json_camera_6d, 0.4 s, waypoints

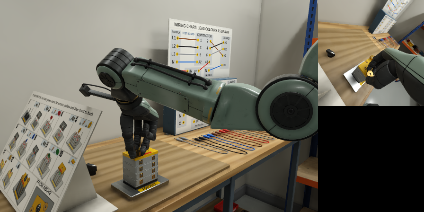R -65 123 721, -3 98 19, 41 -16 90, 15, tips 19 39 148, 31 74 149, 7 73 149, -14 52 68. Base. Camera 399, 2 -98 -19
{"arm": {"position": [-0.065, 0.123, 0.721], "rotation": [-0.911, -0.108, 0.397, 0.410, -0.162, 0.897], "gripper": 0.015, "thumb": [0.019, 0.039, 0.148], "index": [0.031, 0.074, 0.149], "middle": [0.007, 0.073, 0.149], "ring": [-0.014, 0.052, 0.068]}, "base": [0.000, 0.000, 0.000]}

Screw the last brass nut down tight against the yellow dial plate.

{"arm": {"position": [-0.065, 0.122, 0.722], "rotation": [-0.630, -0.161, 0.760, 0.777, -0.108, 0.621], "gripper": 0.002, "thumb": [0.019, 0.040, 0.148], "index": [0.031, 0.074, 0.149], "middle": [0.007, 0.073, 0.149], "ring": [-0.014, 0.052, 0.068]}, "base": [0.000, 0.000, 0.000]}
